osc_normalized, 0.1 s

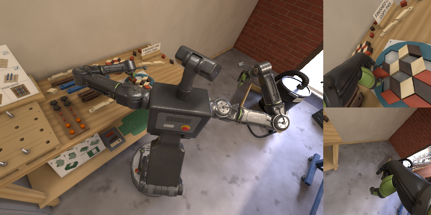R 329 -432 279, 0 1 -100, 96 -27 0, 29, tips 15 16 124, 15 77 126, 7 43 74, -10 40 66, -22 39 59. L 445 314 76, 1 0 -100, -97 -26 -1, 17, tips 15 -24 124, 16 -68 125, 7 -45 63, -10 -43 56, -22 -42 50. Base. Camera -446 132 889, 61 -7 -79, 6 -99 14

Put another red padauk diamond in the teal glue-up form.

[0.000, 0.000, 0.000, 0.000, 0.000, 0.000, 0.40, 0.000, 0.000, 0.000, 0.000, 0.000, 0.000, 0.000, 0.000, 0.000, 0.000, 0.000, 0.000, 0.000, 0.000, 0.000, 0.003, 0.010, 0.001, 0.005, -0.002, 0.009, 0.96, 0.000, 0.000, 0.000, 0.000, 0.000, 0.000, 0.000, 0.000, 0.000, 0.000, 0.000, 0.000, 0.000, 0.000, 0.000, 0.000, 0.000, 0.000]
